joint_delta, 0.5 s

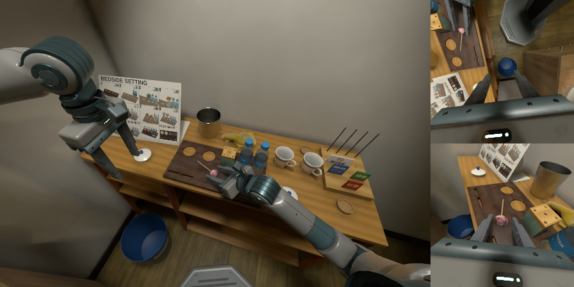R joints 11 28 -41 130 -163 63 16, 520 -29 41, 62 53 -57, 65 -76 0, 54. L joints 95 50 -79 136 104 -98 156, 421 218 277, 0 0 -100, -93 36 0, 68. Torso joints 731. Base. Camera 133 -5 655, 67 -5 -74, -7 -100 0

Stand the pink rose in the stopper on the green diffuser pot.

R500497498500497501501500 B500500500
